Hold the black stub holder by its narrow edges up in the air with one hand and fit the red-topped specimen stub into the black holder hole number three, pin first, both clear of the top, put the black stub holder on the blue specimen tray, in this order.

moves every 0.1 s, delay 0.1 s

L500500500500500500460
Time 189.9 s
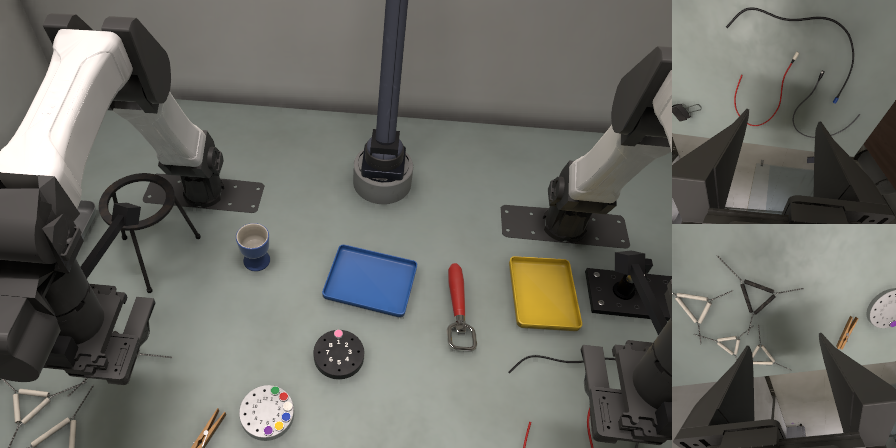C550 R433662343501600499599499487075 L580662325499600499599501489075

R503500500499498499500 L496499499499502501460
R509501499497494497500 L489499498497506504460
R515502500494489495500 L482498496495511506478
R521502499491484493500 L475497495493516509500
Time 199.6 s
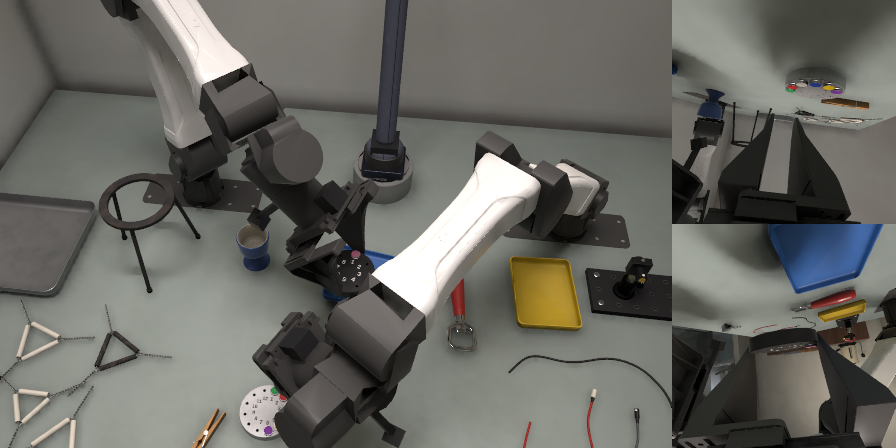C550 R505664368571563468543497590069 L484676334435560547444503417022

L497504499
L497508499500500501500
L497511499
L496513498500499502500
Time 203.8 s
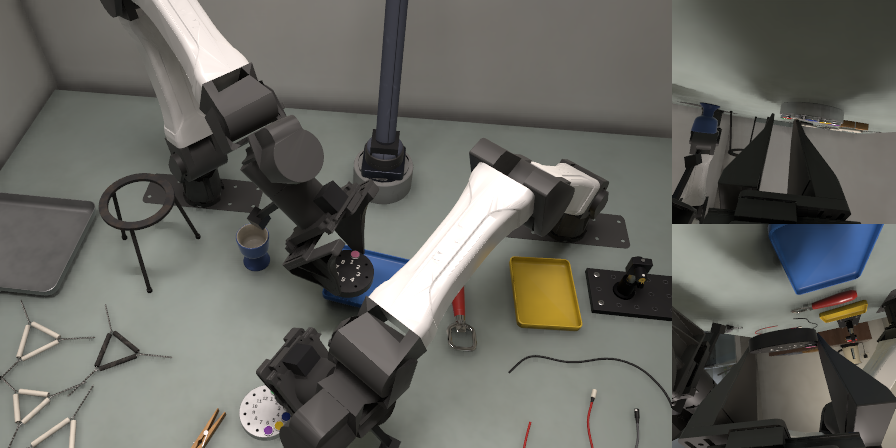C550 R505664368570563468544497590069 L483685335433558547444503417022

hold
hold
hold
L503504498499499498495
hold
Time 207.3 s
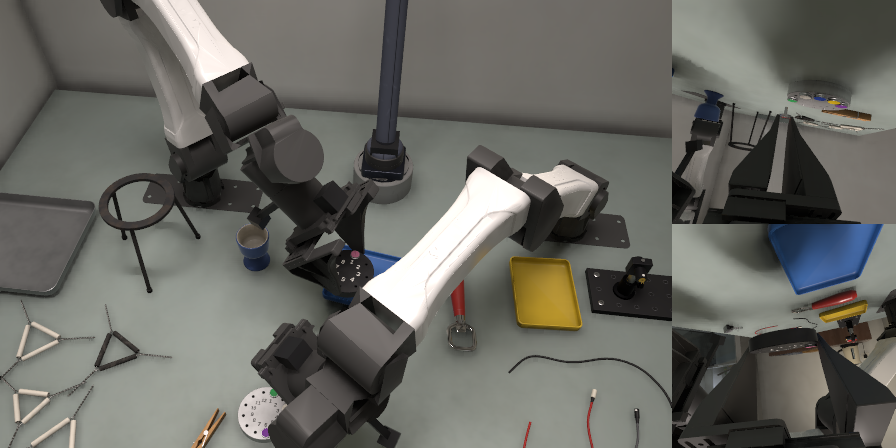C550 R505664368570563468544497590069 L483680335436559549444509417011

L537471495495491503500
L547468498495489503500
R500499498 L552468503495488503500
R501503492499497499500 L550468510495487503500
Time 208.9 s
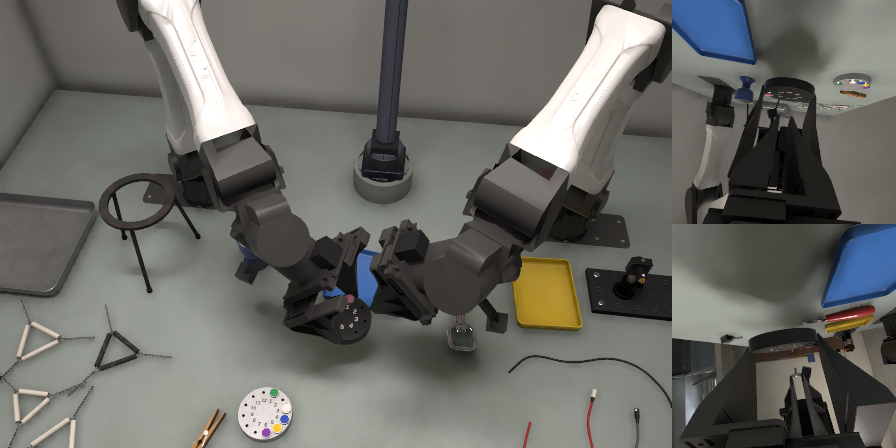C550 R504673355574563479530496595069 L512664354423559525470502405011

L497506498
L495511498
L493513498
L492513497
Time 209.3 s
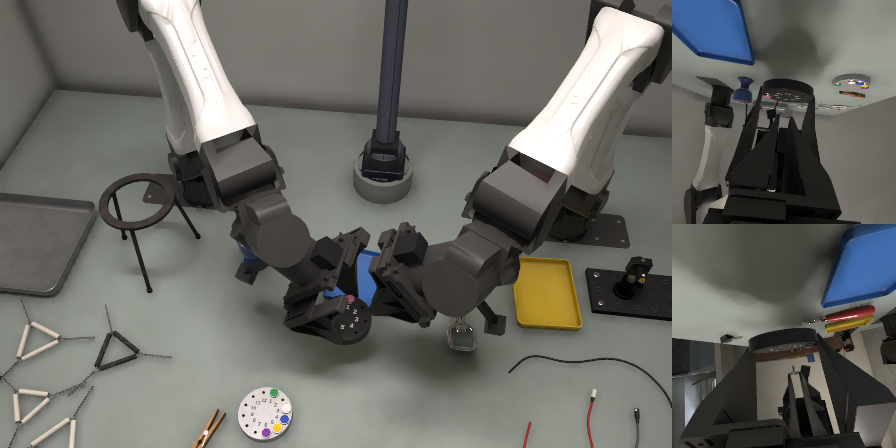C550 R504673355575563479530496595069 L511665354423558525470502405011

L492511496
L493509495
hold
hold
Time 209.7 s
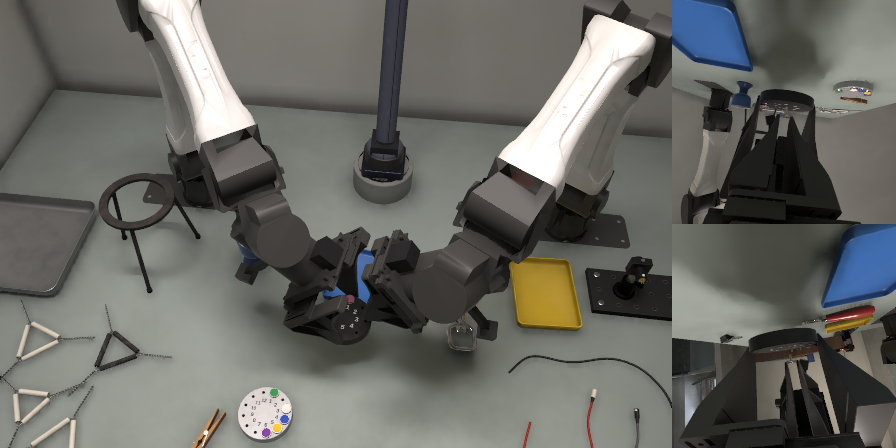C550 R504673355575563479530496595069 L509668354423559526470502405011

hold
hold
L499502498
hold
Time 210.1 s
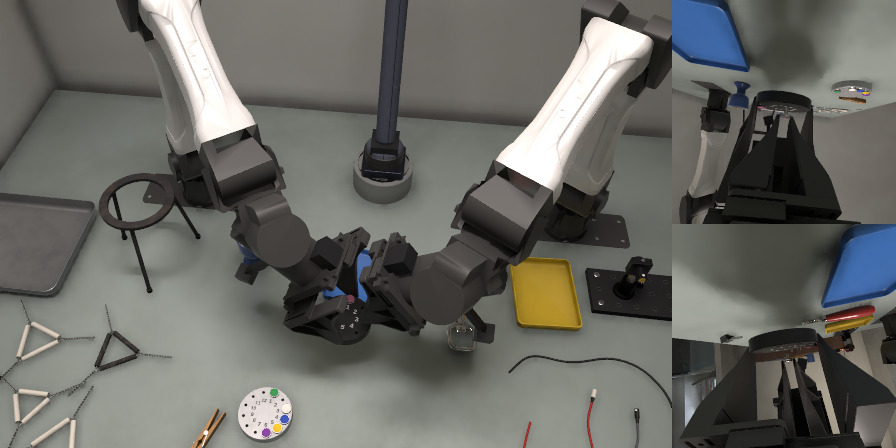C550 R504673355575563479530496595069 L508669354423558525470501405011

hold
L499502499
L498503500
L498503501
L498504502
hold
L499503499
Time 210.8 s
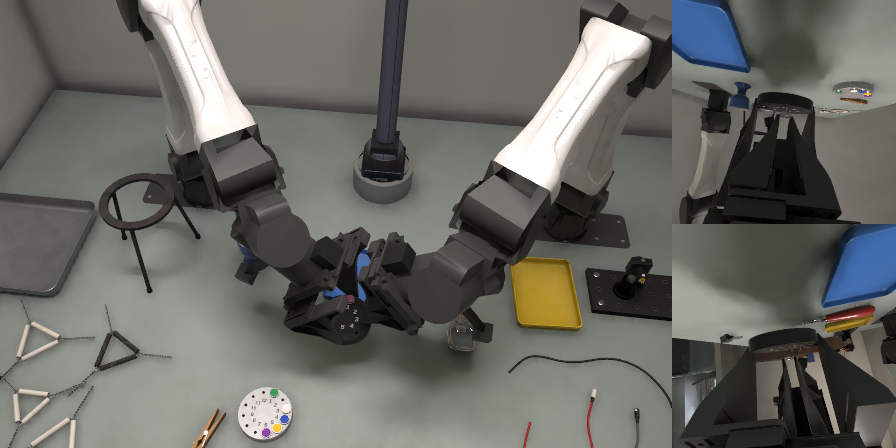C550 R504673355575563479530496595069 L508669354423558525470501405011

L499503498
L499504498
hold
hold
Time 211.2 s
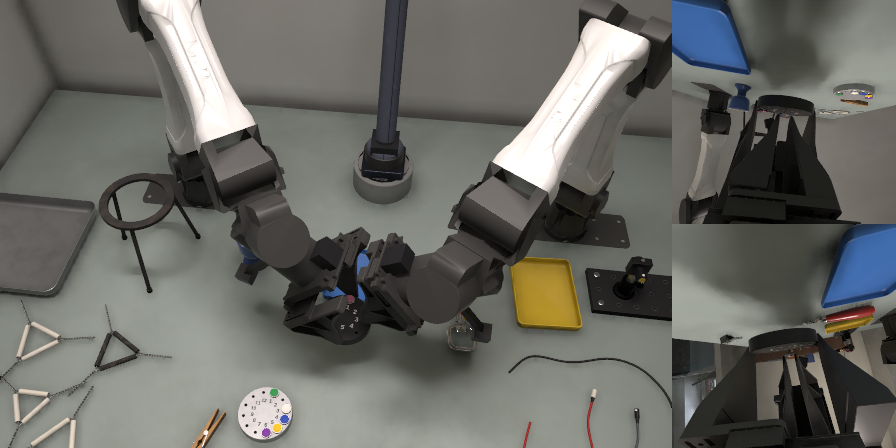C550 R504673355575563479530496595069 L508670355423558525470501405011

hold
hold
L499504498501499500500
L499506499502499501500
L499507499503499502500
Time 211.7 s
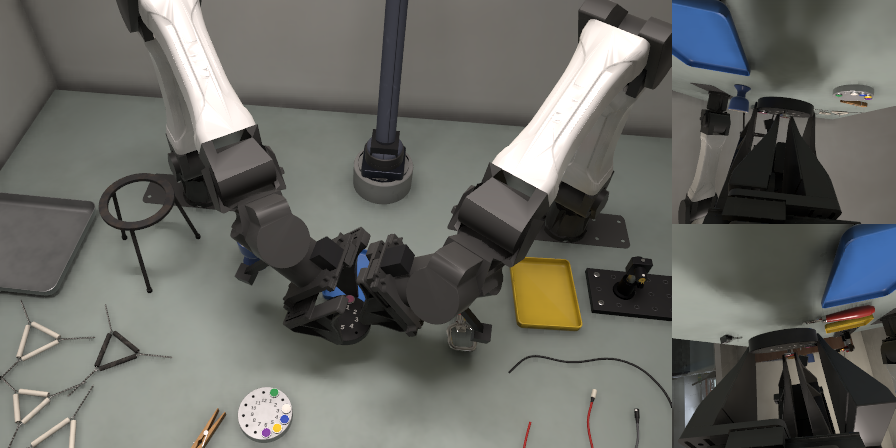C550 R504673355575563479530496595069 L508671354423559525470502404011

L499506499
L499505499
hold
hold
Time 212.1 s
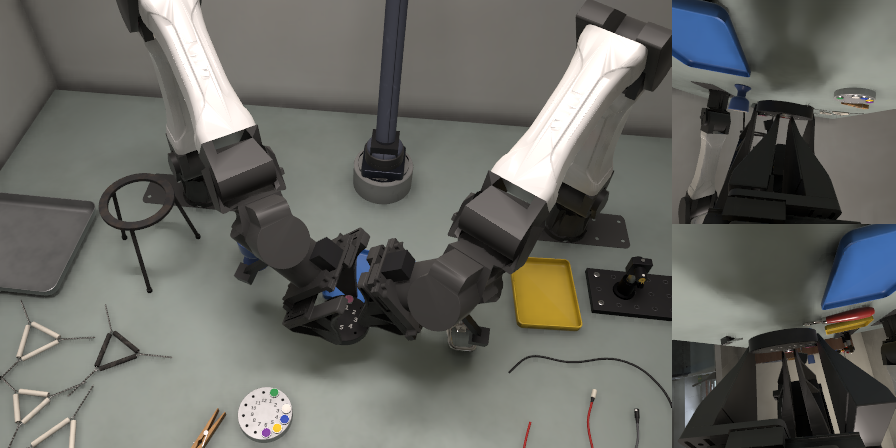C550 R504673356574564480530496595069 L508672354422557526471503404011

L499502499501499500512
hold
hold
L501503501
hold
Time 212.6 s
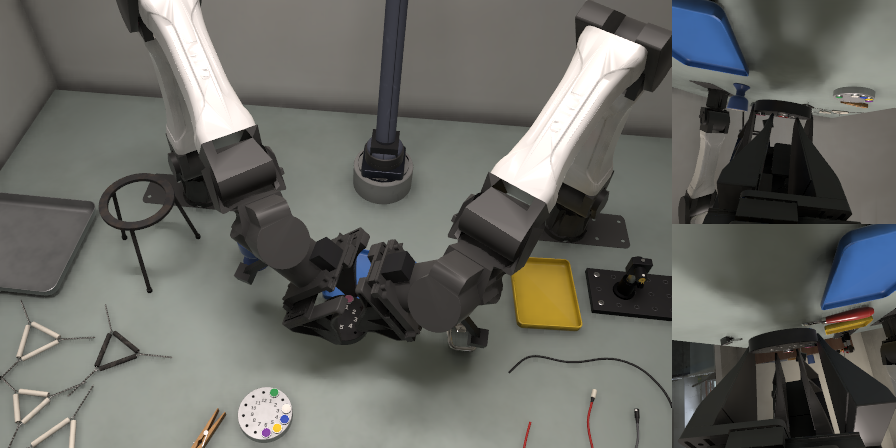C550 R504673356574564480530496595069 L508672354421556526471503404023

hold
L506495499500500499500
L513487497
L526481493
R505494497 L539477490499501500500
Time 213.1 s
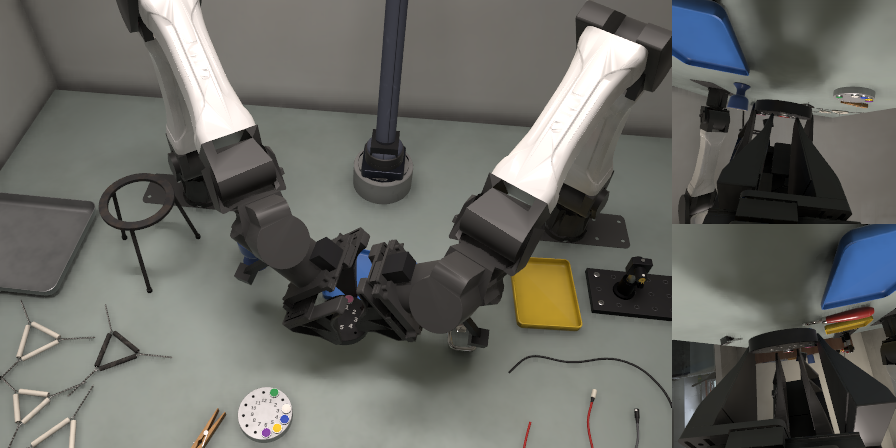C550 R504673356574564480529496595069 L508671353421556525471503404023

R506497505498495498500 L549480491
R507499514499492499500 L552482494502502500500
R510501525500486499500 L545487499
R513501536500480499500 L534491504
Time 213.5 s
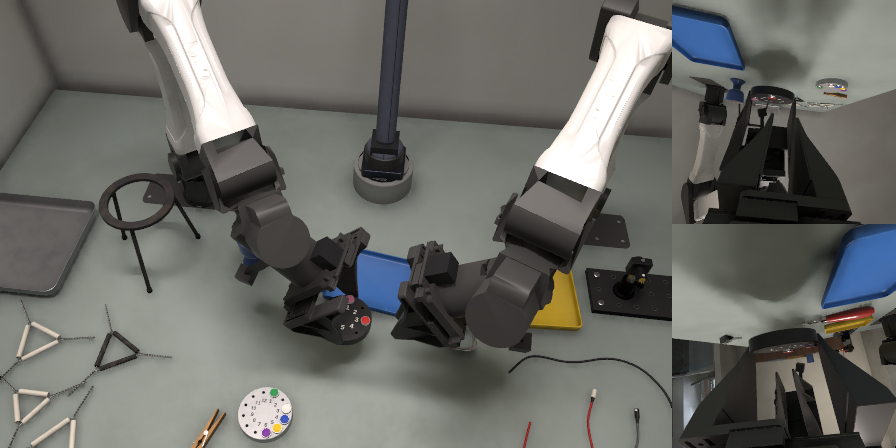C550 R505673356575563480528497596069 L520665347420556521475500403023

R514501543500475499500 L520495508
R515501547499472498500
R515502549499470498500
R515505549500470498500 L501498505
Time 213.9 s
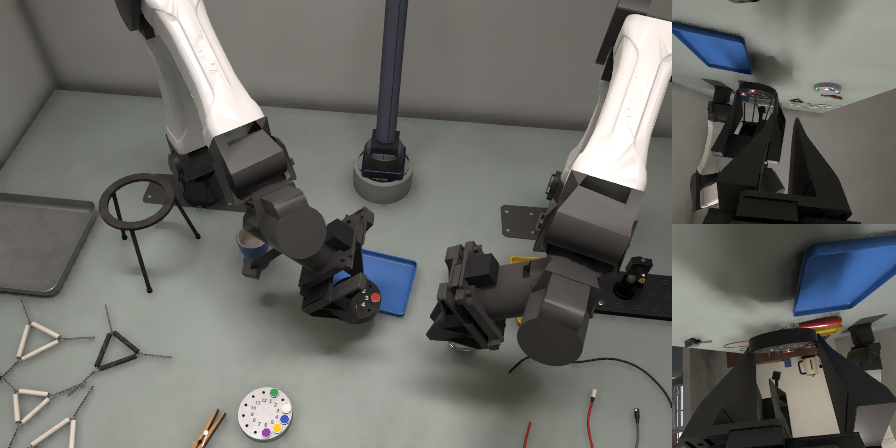C550 R508674366577564494510497599069 L529663346421556523473502404023

R515510544499472498500
R513515537499476497500
R509519526499482497500
R506518515
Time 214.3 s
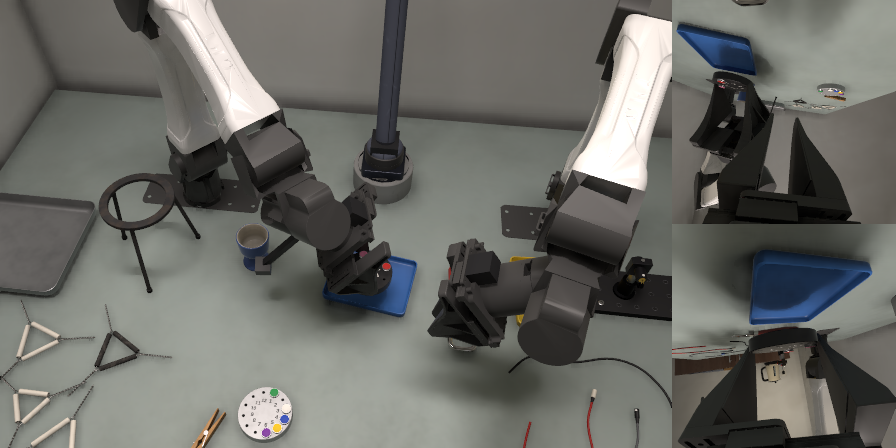C550 R513677379576563514484497599069 L529663347421556524472503404023

R505511506
hold
hold
hold
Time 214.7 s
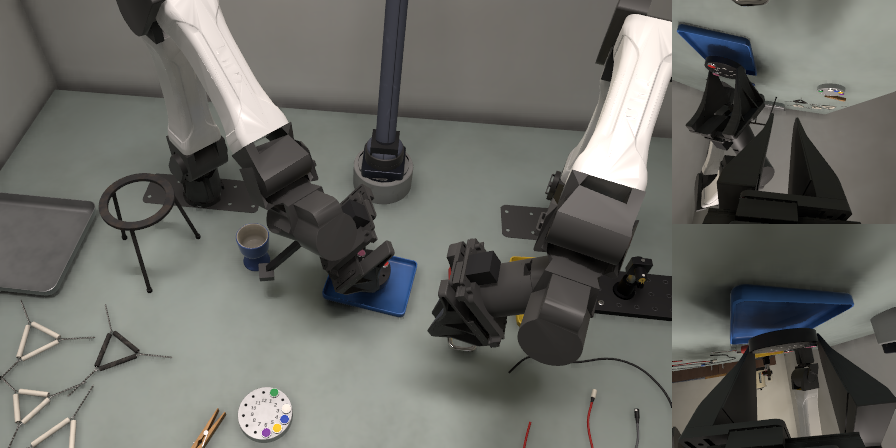C550 R513682383574564521476496597069 L529663347421556524472503404023

R506500499498498496500
R506504500
R506506500498498495500
R506507499
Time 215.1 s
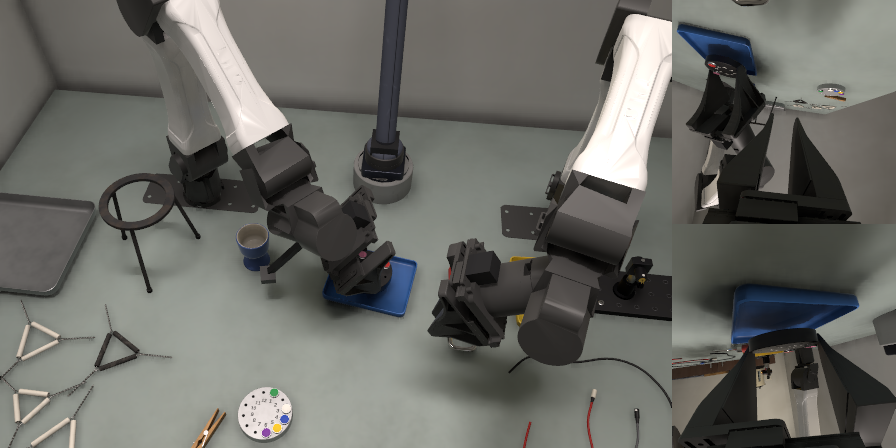C550 R513683383575563520476498597069 L529663347421556524472503404023

R507505498
R507504497
R507502497498499495500
R506501498
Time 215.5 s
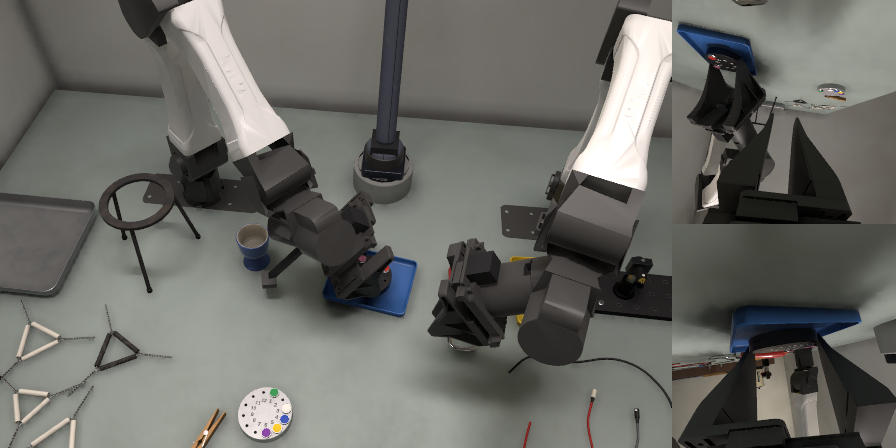C550 R513686383575563520475498597069 L529663347421556524472503404023

hold
R505499498
R504499498
hold
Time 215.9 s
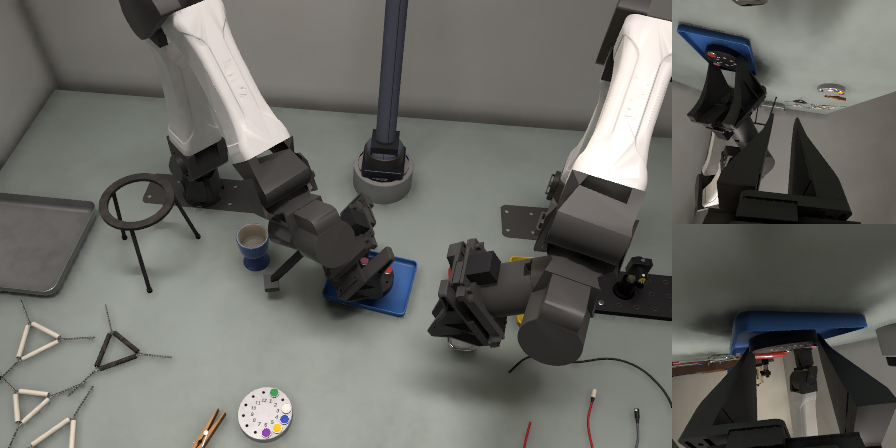C550 R514686383577561520475499597069 L529663347421556524472503404023

R503499498499499498510
hold
hold
hold
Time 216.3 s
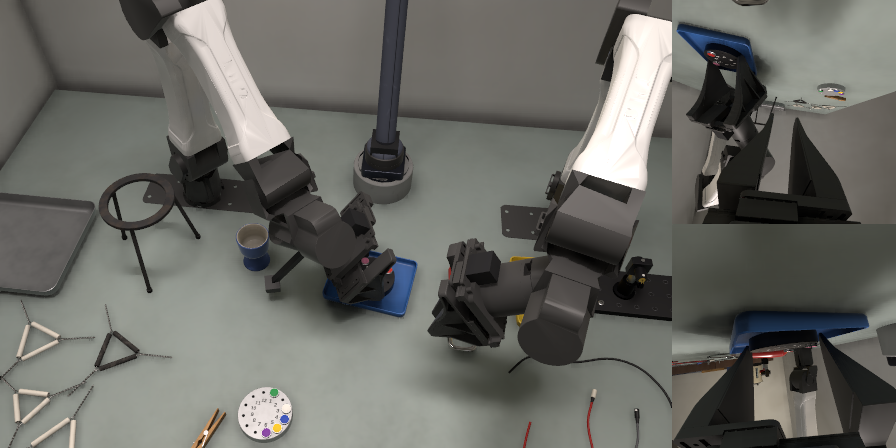C550 R514686382577561520475500597075 L529663347421556524472503404023

R502498500
R499493499500500499500
R495487499500500500500
R491478498
R487471499
